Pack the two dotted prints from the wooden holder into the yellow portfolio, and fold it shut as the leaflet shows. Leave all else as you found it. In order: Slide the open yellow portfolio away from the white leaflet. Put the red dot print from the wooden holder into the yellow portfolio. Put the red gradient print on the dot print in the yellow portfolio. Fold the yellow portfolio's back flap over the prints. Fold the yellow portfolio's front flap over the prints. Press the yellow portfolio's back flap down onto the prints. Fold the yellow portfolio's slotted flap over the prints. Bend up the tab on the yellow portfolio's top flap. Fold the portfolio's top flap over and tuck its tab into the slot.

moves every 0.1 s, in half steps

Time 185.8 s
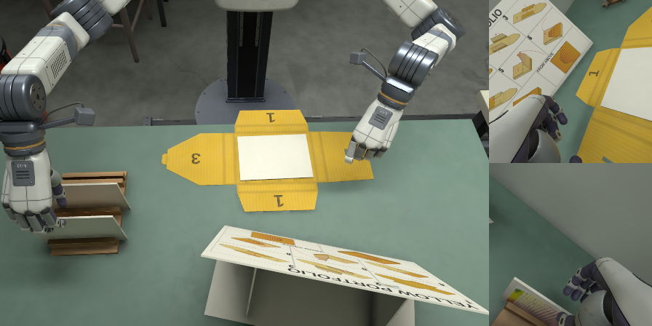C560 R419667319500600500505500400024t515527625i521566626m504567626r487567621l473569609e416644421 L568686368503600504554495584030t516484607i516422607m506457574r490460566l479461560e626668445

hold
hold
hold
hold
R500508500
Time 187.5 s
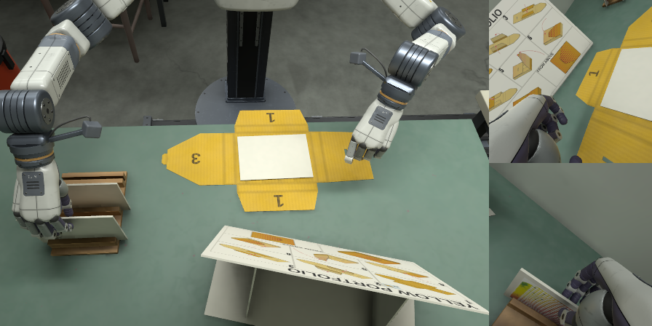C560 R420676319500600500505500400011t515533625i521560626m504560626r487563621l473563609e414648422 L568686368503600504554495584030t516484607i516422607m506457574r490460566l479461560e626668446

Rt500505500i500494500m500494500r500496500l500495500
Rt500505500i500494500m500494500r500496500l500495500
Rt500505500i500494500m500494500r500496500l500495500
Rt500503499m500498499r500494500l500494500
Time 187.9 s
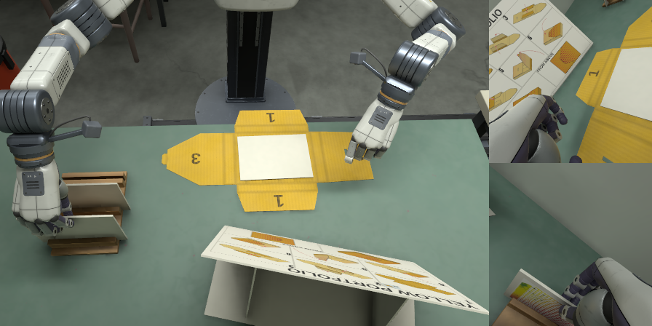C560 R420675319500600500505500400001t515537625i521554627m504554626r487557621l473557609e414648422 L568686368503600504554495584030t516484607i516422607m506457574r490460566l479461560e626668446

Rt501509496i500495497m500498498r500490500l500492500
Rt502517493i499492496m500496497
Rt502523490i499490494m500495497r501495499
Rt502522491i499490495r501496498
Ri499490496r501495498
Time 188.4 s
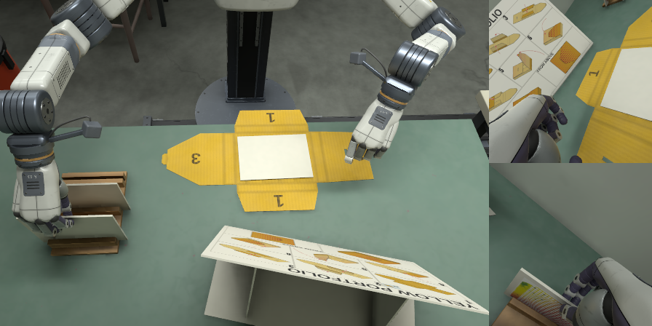C560 R420676319500600500506500400000t515539624i521553625m504553625r487552622l472551609e414648422 L568686368503600504554495584030t516484607i516422607m506457574r490460566l479461560e626668446

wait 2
R500486500
R500472500
R500448500
R504436500
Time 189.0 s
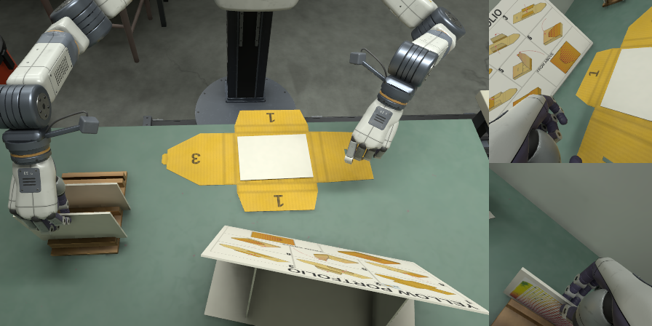C560 R419671319500600500506500400000t515539624i520553625m504553625r487552623l472550609e415645421 L568686368503600504554495584030t516484607i516422607m506457574r490460566l479461560e626668446

R520442504
R541464508t502520492i500488495r501496498l500499500
R569482513t501519492i500486494
R591492517
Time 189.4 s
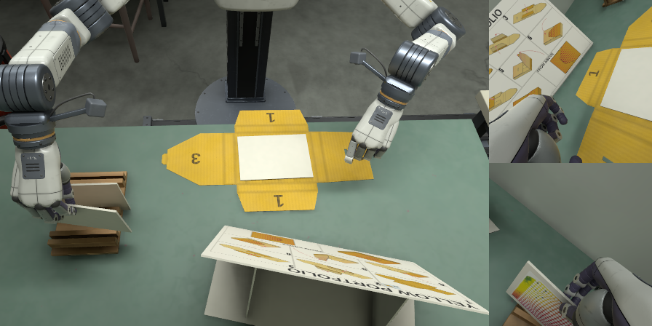C560 R427662320500600500505500400000t516540624i522554626m504552625r487550622l473549609e416643420 L568686368503600504554495584030t516484607i516422607m506457574r490460566l479461560e626668445

R608496522e504516500
R612498525e511510495
R614498523 Le504494500
R614496523
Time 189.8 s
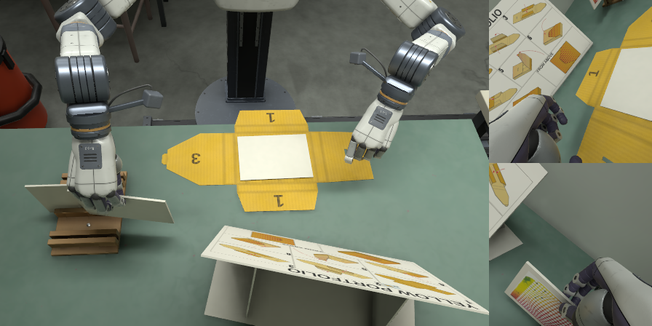C560 R449662324500600500505500400000t517540624i523554626m504552624r487550622l473549609e418645419 L568686368503600504554495584030t516484607i516422607m506457574r490460566l479461560e626668445

R612496529
R609498540t499519492m501497499
R599500558
R587502573
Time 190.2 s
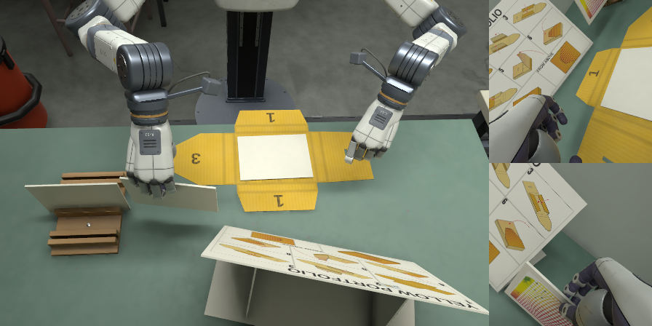C560 R471661332500600500505500400000t517540624i523554626m504553625r487550622l473549609e423647417 L568686368503600504554495584030t516484607i516422607m506457574r490460566l479461560e627667446

R576506584496498500500
R574510589490498499500
R576518588482496500500e485530511
R581522582472494501500e489528509
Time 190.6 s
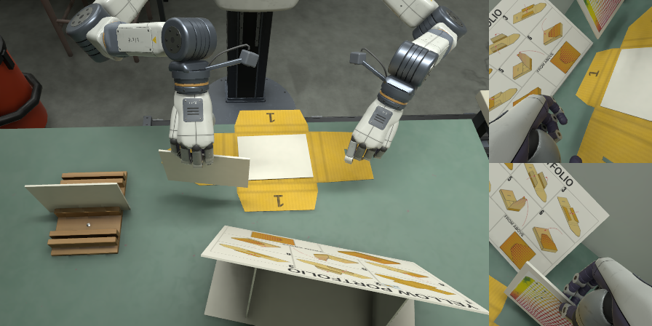C560 R486663349500600492507492401000t517540624i523554626m505553625r487550622l473549609e421653419 L568686368502600504554495584030t516484607i516422607m506457574r490460566l479461560e627667446

R580526572466492501500
R578528566464492501500
R578528562462492500500
R578528562462492500500
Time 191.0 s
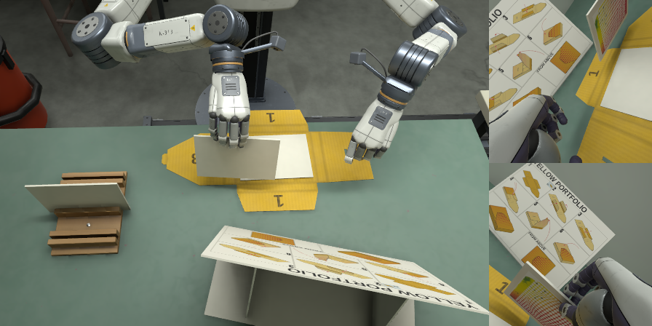C560 R502668362500595467512468406000t517540624i523554626m505553625r487550622l473549609e422659419 L568686368503600504554495584030t516484607i516422607m506457574r490460566l479461560e627667446

R575528561462492500500
R573528561464492501500
R571528557464492501500e543530494
R562524548468494501500t498519492i497486494r501495498
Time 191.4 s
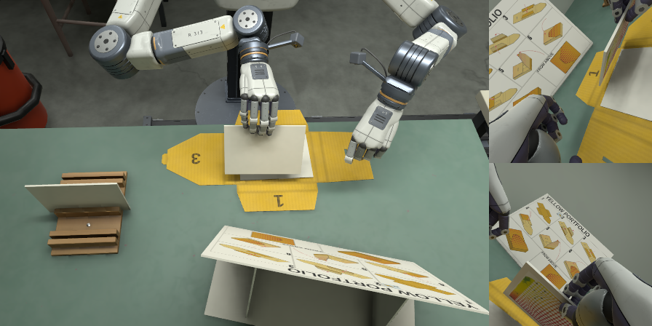C560 R517673373502583444517445418000t517540624i523554626m505553625r487550622l473549609e430667419 L568686368503600504554495584030t516484607i516422607m506457574r490460566l479461560e627667446

R545518534476496500500
R530512523486498501500
R513506509
R504502502498498500500
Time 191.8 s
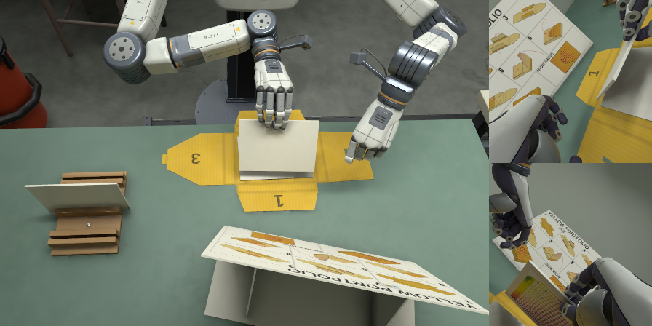C560 R524676378503576435518436426000t516540624i521554626m505552625r488549621l473549609e436670418 L568686368503600504554495584030t516484607i516422607m506457574r490460566l479461560e627667446

hold
hold
R500508502500498502500m500498500
R500518502500496504500
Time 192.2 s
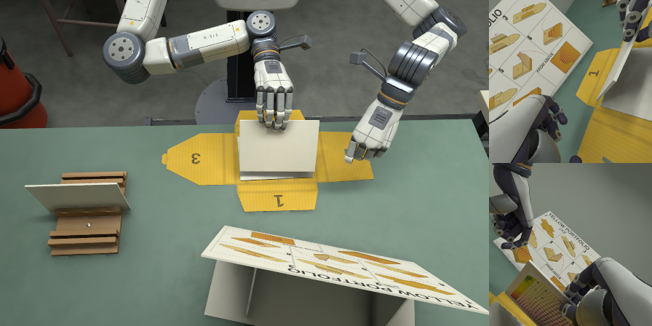C560 R524676378504576435519435426000t516540624i521554626m505552625r488549621l473549609e435670418 L568686368503600504554495584030t516484607i516422607m506457574r490460566l479461560e627667446

R498528504499494506500
R497532508499492506500
R498530516e489506505
R500524520
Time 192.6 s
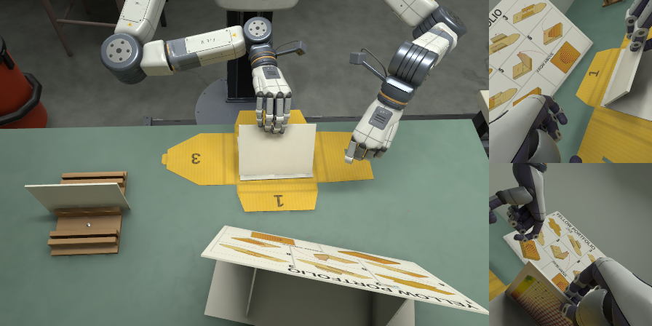C560 R523682380504575435525436427000t516540624i521554626m504552626r488549621l473549609e433672420 L568686368503600504554495584030t516484607i516422607m506457574r490460566l479461560e627667446

R500520522
R500520518t499514495i499489496r501497498
R499512510t499505499i500496499m500499500r500499500
Rt500499500i500501500m500501500r500502500l500501500
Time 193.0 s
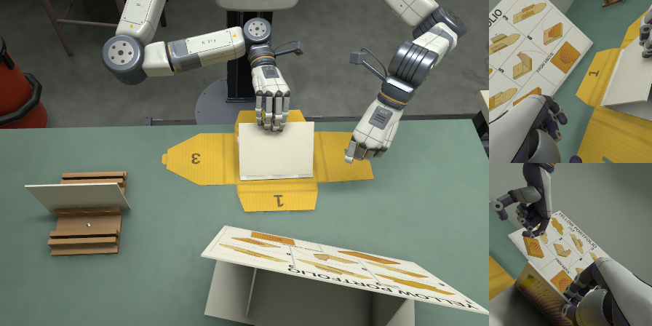C560 R523686383504575434525436428000t516538624i521554626m504552626r488548621l473549609e433674420 L568686368503600504554495584030t516484607i516422607m506457574r490460566l479461560e627667446

Rt500498499i500504500m500504500r500504500l500504500
Rt500496499i500505500m500506500r500506500l500505500
R500500500t499494500i500507500m500508500r500511500l499511500
Ri500504500l500508500
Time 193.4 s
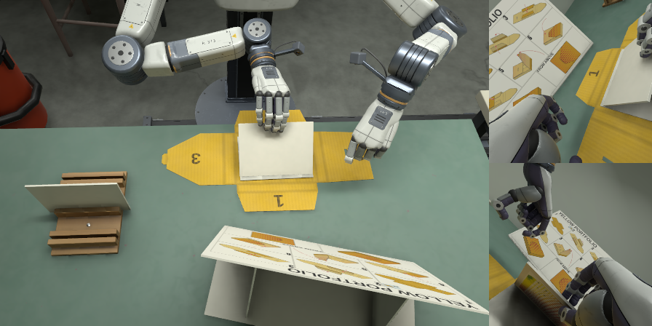C560 R523686383504575434525436427010t516534624i521560626m504558626r488555621l472555609e433674420 L568686368503600504554495584030t516484607i516422607m506457574r490460566l479461560e627667446

Rr500507500l500507500
R500502502t500496500i500503500m500504500r500506501l500508500
R503510506504500500500
R507522511506500501500t500495500i500505500m500505500r500505500l500507500
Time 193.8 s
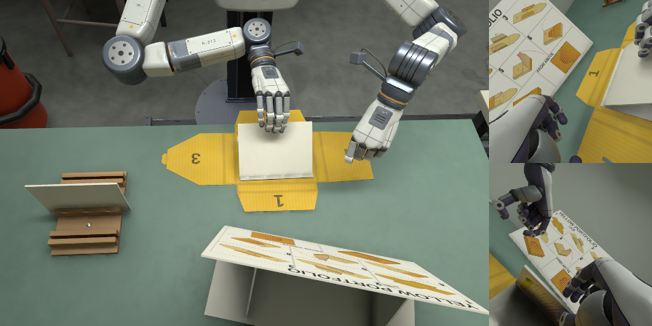C560 R523686384504576435525436427020t515529624i521564626m504564626r488564622l472566609e433675421 L568686368503600504554495584030t516484607i516422607m506457574r490460566l479461560e627667446

R507534515512500501500t500496500m500504500r500504500
R502542516518500502500t500495500i500505500m500505500r500505500l500505500
R501544512526500500500t500495500i500504500m500505500r500505500l500504500e502510504
R501542506532500501500t500495500i500505500m500505500r500505500l500505500
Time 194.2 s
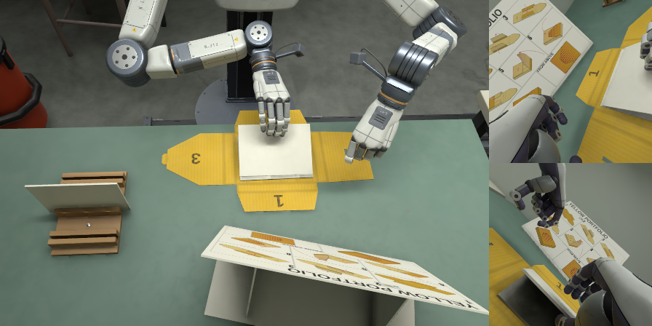C560 R524694387503583444525445420032t515523624i521569626m504570626r488570622l473572609e434678422 L568686368503600504554495584030t516484607i516422607m506457574r490460566l479461560e627667446

R502534502536500501500t500496500i500505500m500504500r500504500l500505500
R502524502536500503500t500496500i500504500m500504500r500504500l500504500
R499512506528500503500
R499504512520500502500
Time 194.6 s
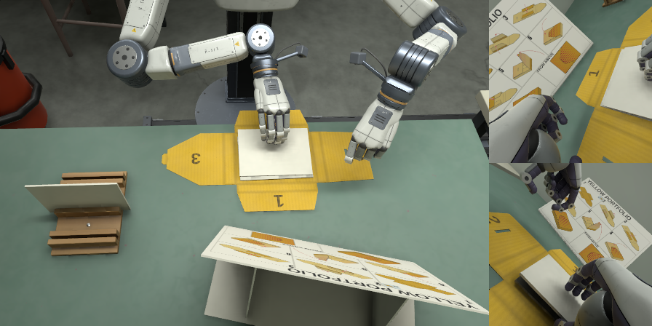C560 R524700389502594465526466410042t515518624i521575626m504575626r488575622l473577609e435678422 L568686368503600504554495584030t516484607i516422607m506457574r490460566l479461560e627667446

R498492520t500501500
R500480526
R500456522e509480489
R501438512e512468483
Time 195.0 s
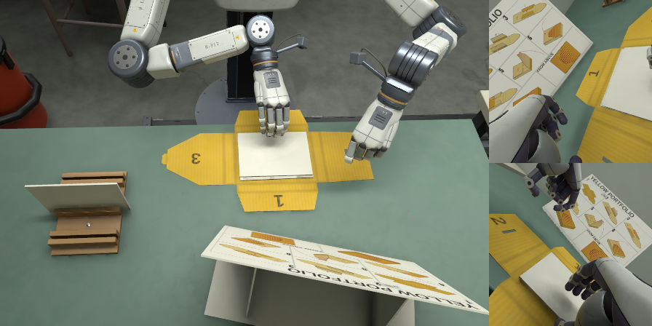C560 R524696393502595469526469408042t515518624i521575626m504575626r488576622l473577609e436677421 L568686368503600504554495584030t516484607i516422607m506457574r490460566l479461560e627667446

R501440506e510468483
R500456504
R500478502
R500492500
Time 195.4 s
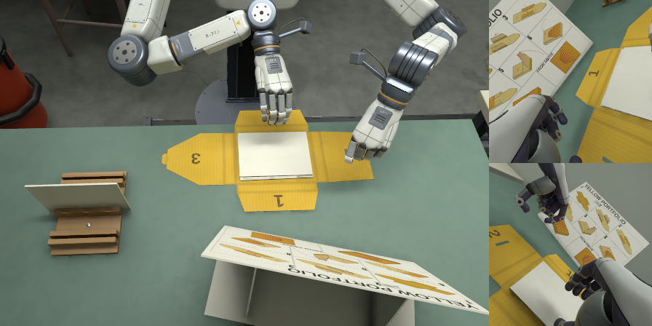C560 R524687394502595469526469408041t515518624i521575626m504575626r488576622l473577609e438672418 L568686368503600504554495584030t516484607i516422607m506457574r490460566l479461560e627667446

hold
hold
Rt500499500i500502500m500499499
Rt500493501i499510501m500490495r500494498l500499500
Rt500482501i497520500m500477480r500480487l502485497
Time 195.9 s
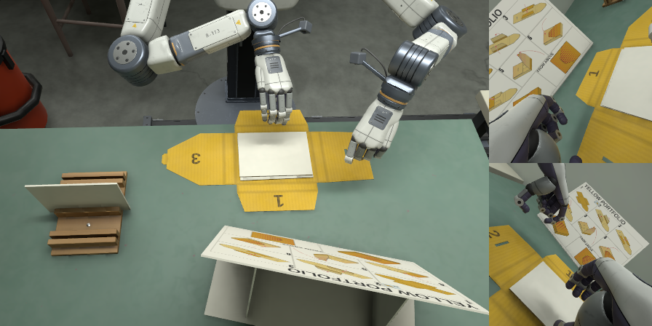C560 R524687394502595469526469408046t515514625i520582627m504568622r488571620l473576609e438672418 L568686368503600504554495584030t516484607i516422607m506457574r490460566l479461560e627667446

Rt500475499i495523499m501472462r502466465l506466481
Rt500477498i496520497m502481458r502474456l506466463
Rm501494474r502488462l502480458
Rm501499489l500497474
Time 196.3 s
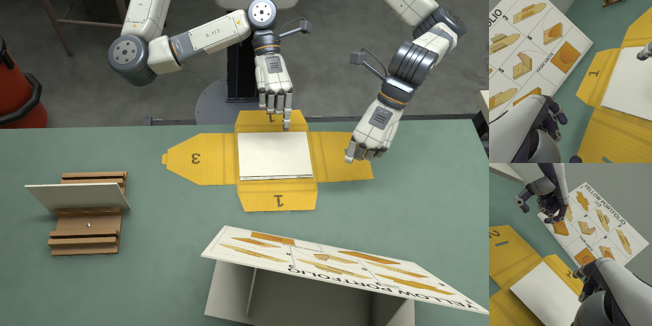C560 R524687394502595469526469408071t515488623i516605624m506544577r490540571l478538567e438672418 L568686368503600504554495584030t516484607i516422607m506457574r490460566l479461560e627667446

Rm500500496r500500493l501500491
Rr500500498l501500496
R494500497502498500500 L494500497
R485502493504496500500 L484502494
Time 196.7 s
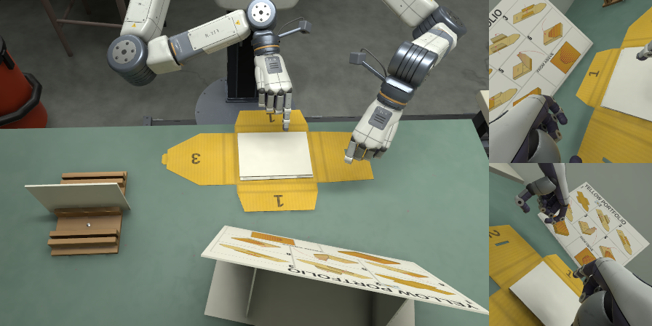C560 R524687394502595469526470408072t515488623i516605624m506544574r490540567l479539560e437672418 L567686367502600504554495584030t516484607i516422607m506457574r490460566l479461560e627667445

R465506483508492501500 L463504488
R445512471512488501500 L437506482
R426516459516482504500 L416508476
R410520451518478504500 L400508470
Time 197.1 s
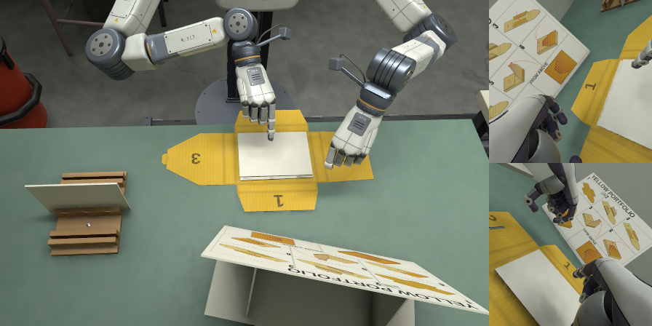C560 R512690388502598478536479409072t515488623i516605624m506544574r490540567l479539560e424672422 L554687364502600504554495584030t516484607i516422607m506457574r490460566l479461560e620668439

R404520449520476504500e395474546 L395510468
R404520449520478504500 L395508466
R406518451520478504500 L399514466
R408520451520478504500 L405518461498498500500
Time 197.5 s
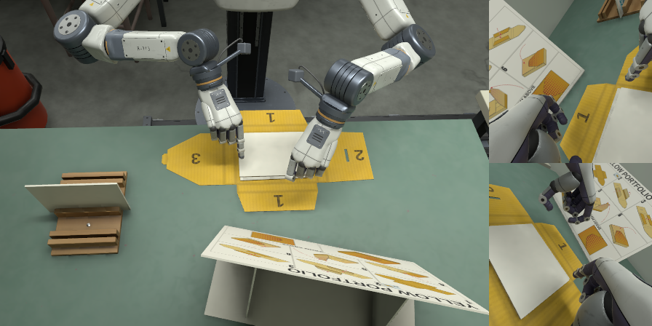C560 R493694378502600492550492414072t515488623i516605624m506544574r490540567l479539560e406667432 L534689357503600505554495584030t516484607i516422607m506457574r490460566l479461560e604668429

R424526459516480504500 L424532457
R447538471510486503500 L447544449
R473546485506492501500 L475554447
R490550495 L493558447
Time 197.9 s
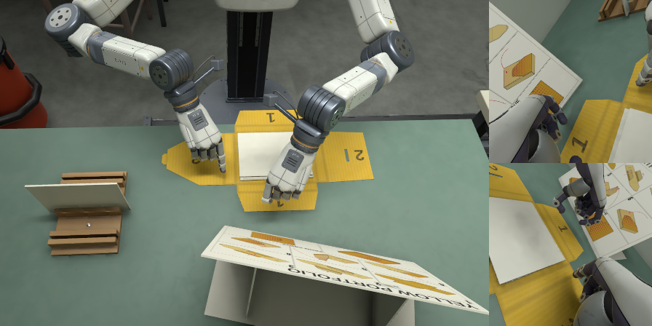C560 R483701373501600499558499418072t515488623i516605624m506544574r490540567l479539560e400667437 L524698347503600505553495585030t516484607i516422607m506457574r490460566l479461560e590669424

R498546500 L502552456
R500540500 L503538470
R500534500 L502522482
R500540502
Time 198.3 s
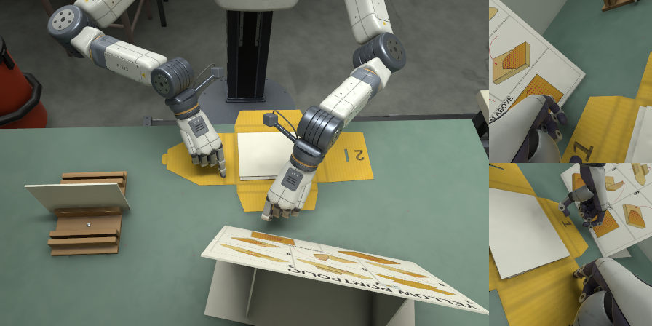C560 R484706373501600499558498418074t514485622i515605624m506544574r490540567l479539560e400669438 L525704341503600504553495585030t516484607i516422607m506457574r490460566l479461560e585670423

R498544502t501503501
Rt501504502
Rt502505502
Rt502506502i501502499
Rt503507502
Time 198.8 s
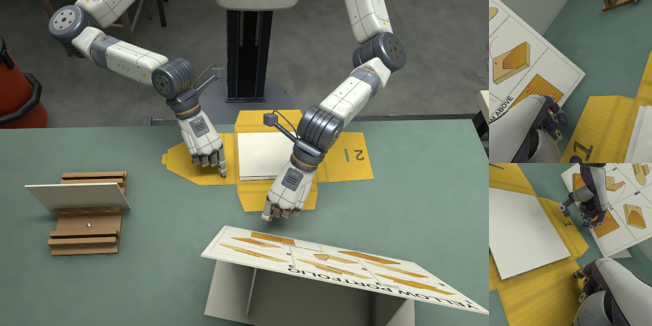C560 R484706373501600499558498418075t514484622i515604624m506544574r490540567l479539560e400669437 L525705341503600503553496585030t516484607i516422607m506457574r490460566l479461560e585670423

hold
Rt503508503i501503499
Rt503509503 L499504492
Rt503510503i501503499 L497506490
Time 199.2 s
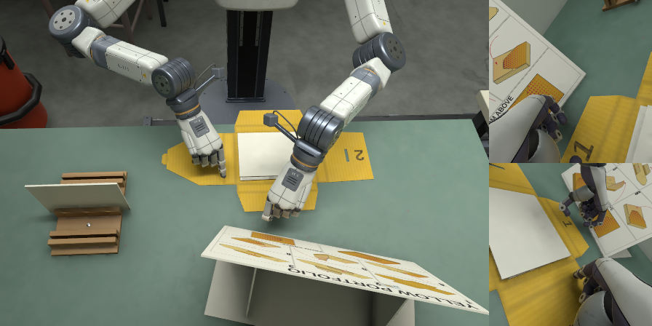C560 R484706373501600499558499418075t514484622i515605624m506544574r490540567l479539560e400669437 L525705341503600504553496585030t516484607i516422607m506457574r490460566l479461560e585670423

Rt503510503
Rt504511504 L497506492
Ri502503499
Rt504512504
hold
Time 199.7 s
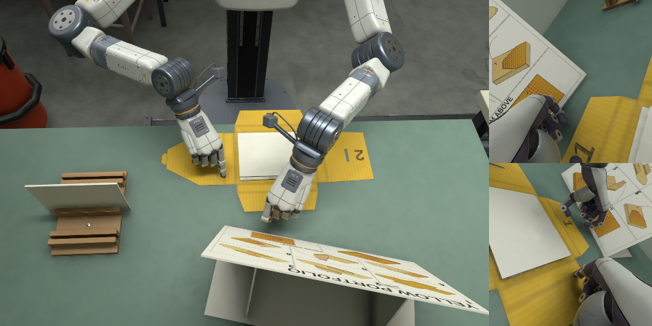C560 R484706373500600499558499418074t515486622i515606624m506544574r490540567l479539560e400669437 L524705341503600503553496585030t516484607i516422607m506457574r490460566l479461560e585670423

Rt504512504 L498510496
Rt504512504 L498522498
L498530498
Rt504513504 L498530498
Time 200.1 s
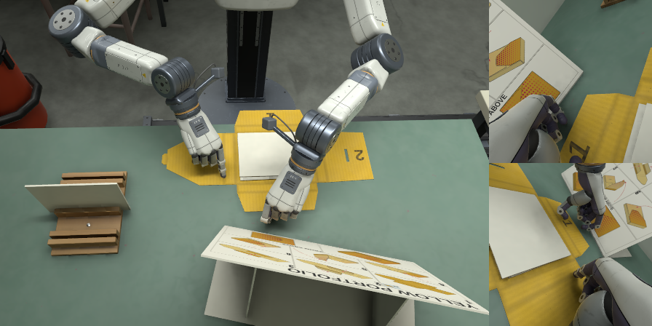C560 R483706373500600499558499418073t515486622i515606624m506544574r490540567l479539560e400669437 L524708341503600504553496585030t516484607i516422607m506457574r490460566l479461560e585672424

L500522498
L500514504
Rt504513504 L499510508
Rt504514504 L499510510t501500500e514500503
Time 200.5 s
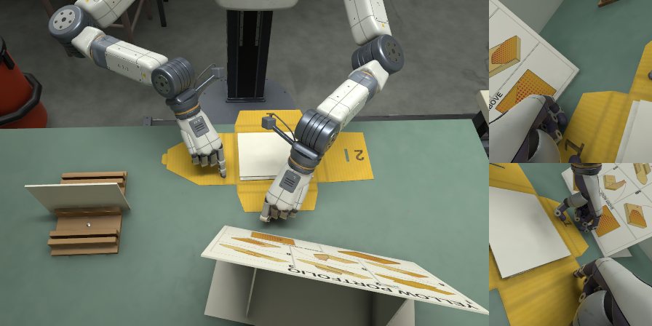C560 R483706373500600499558499418073t515487622i515606624m506544574r490540567l479539560e400669437 L524709343503600503553496585029t515483607i516422607m506457574r490460566l479461560e586673425

L499508508i500500501
Ri501501499 L500508504t501501500
L500510502502502500500
Rt505514504 Li500502500
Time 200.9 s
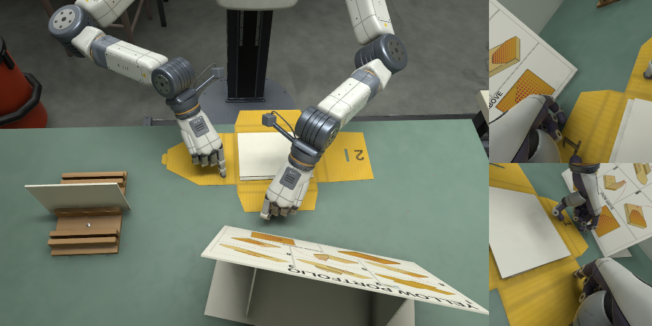C560 R483706373500600499558499418073t515486622i515605624m506544574r490540567l479539560e400669437 L524709344502600503553496584031t516484607i516420608m506457574r490460566l479461560e588673425

Rt505515504 L498508500i500503500
L498500500
Rt505516504 L498490500i501505500
L498482502
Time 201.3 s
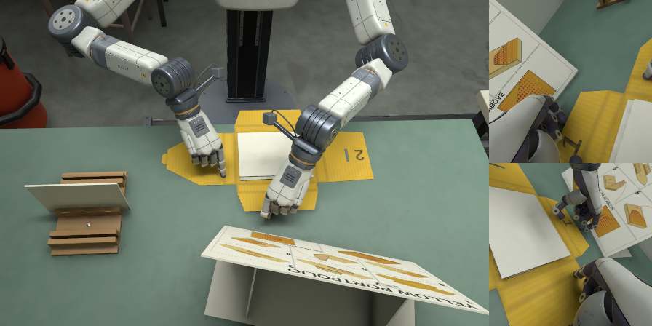C560 R483706373500600499558499419073t515486622i515605624m506544574r490540567l479539560e400669437 L524707345502600503553496584032t516484607i515419609m506457574r490460566l479461560e588672425

R498544502500502500500 L497478506i501506499
Rt505517505 L497480508i501507498
L497480512
Rt505518505 L496482516i502509497
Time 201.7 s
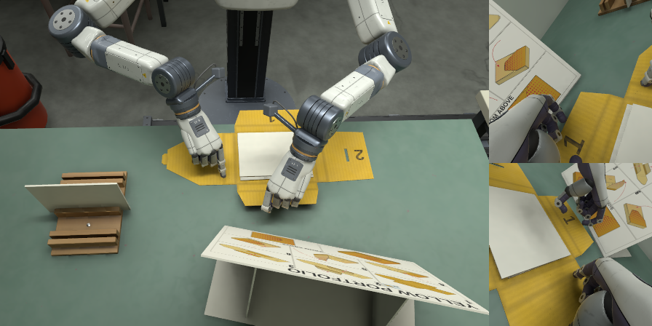C560 R483706373500600499558499418073t515486622i516605624m506544574r490540567l479539560e400669437 L524702346502600503553496585032t516484607i515417609m506457574r490460566l479461560e589671425

Ri500503498 L494486518i502510497
Rt505518505 L494492520i502511497
Rt505518505i500504498 L496500516i502511498
Rt505518505i500504498 L497506508
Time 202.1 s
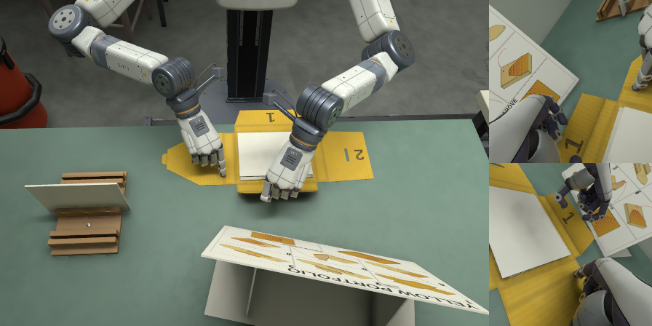C560 R483706373500600499558499418072t515487623i515606623m506544574r490540567l479539560e400669437 L524698350502600503553497584029t516484607i517425606m506457574r490460566l479461560e591670425

Ri500504498 Li501506500
Ri500504498
Rt506518504 Li500502501
Lt499501501i499500503
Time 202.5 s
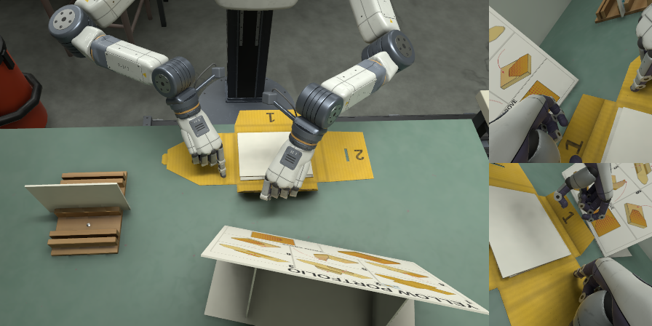C560 R483706373499600499558500418073t515487623i515607623m506544574r490540567l479539560e400669437 L523698350502600503554497584028t516484607i517426605m506457574r490460566l479461560e591670425

L505512492504502498500i499499504
Ri500504498 L505514484506506497500i499498504
L507518473511512493500t500504505i499496508
L508520461515516489500t500503504i499497507
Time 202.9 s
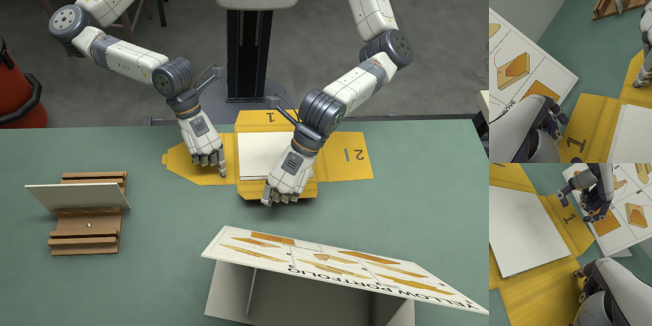C560 R483706373499600500558500418073t515487623i515607623m506544574r490540567l479539560e400669437 L525699347505600507558492581035t515487611i515419614m506457574r490460566l479461560e589669424

Ri501505497 L506524462515518487500t500504507i500494510
L505526470513518489500i500495506
Rt507519504 L503526486511514491500t500502503i501497501
L502522500507508495500t500502502i500500498
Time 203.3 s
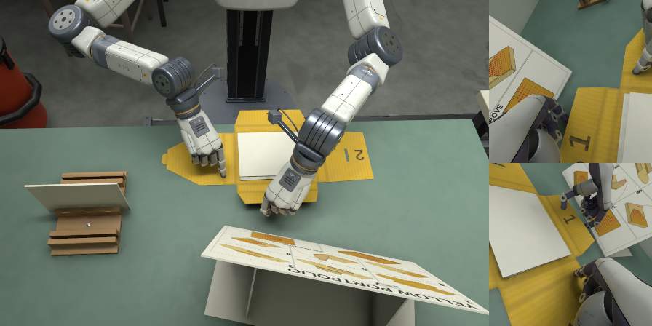C560 R483706373499600500558500418073t515487623i515607623m506544574r490540567l479539560e400669437 L526703344513598514565481573040t515490616i515415619m506457574r490460566l479461560e581664421

L499510514502504496500
L500500522i500500499
L500486524502500500500
L498476526502500502500
